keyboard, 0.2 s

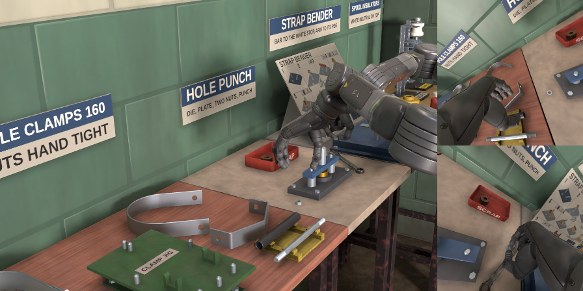R 332 522 1517, 0 100 0, -62 0 78, 4, tips 18 33 106, 18 60 108, 6 45 63, -10 42 56, -22 41 51. L 171 453 1168, 0 100 0, 92 0 -39, 47, tips 15 -15 124, 21 -78 126, 4 -78 125, -13 -78 121, -28 -80 109. Base. Camera 606, -1 33 95, 100 4 0

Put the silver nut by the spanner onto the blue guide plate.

R> a3 s9 q8 x4 L> x1
